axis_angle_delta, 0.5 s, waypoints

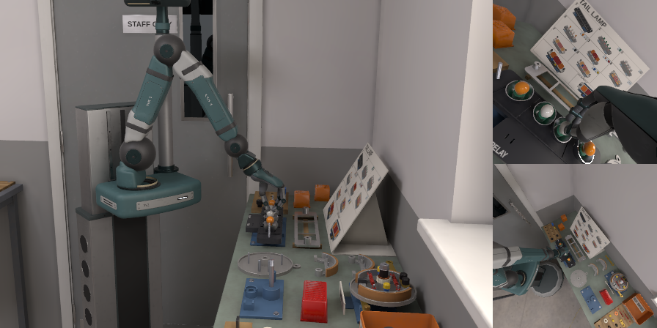R 337 329 74, 0 1 -100, 67 74 1, 4, tips 15 37 125, 23 56 125, 7 55 124. Base. Camera 1625 -811 627, -76 61 -23, 62 78 1

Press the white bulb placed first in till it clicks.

position: -0.1 -0.2 -1.4; rotation: -0.74 0.63 0.23 0.4; gripper: 0.4; thumb: 0.1 0.2 -0.1; index: 0.0 0.0 0.0; middle: 0.0 0.1 0.2
base: 0.0 0.0 0.0
